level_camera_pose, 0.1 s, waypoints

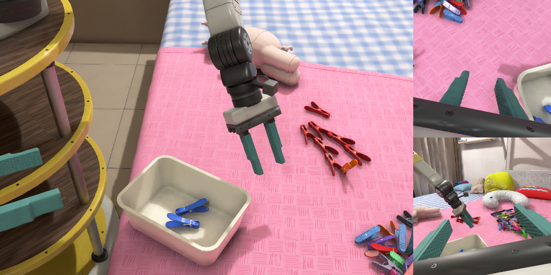R -218 418 393, 86 7 50, 50 -22 -84, 110. L 136 673 677, 33 85 -41, -86 9 -51, 47. Camera 1298, 0 66 75, 100 0 0
R446604348586507550550478416110 L534668419533585459414509449047

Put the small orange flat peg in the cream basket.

L556668433534585459414510449042
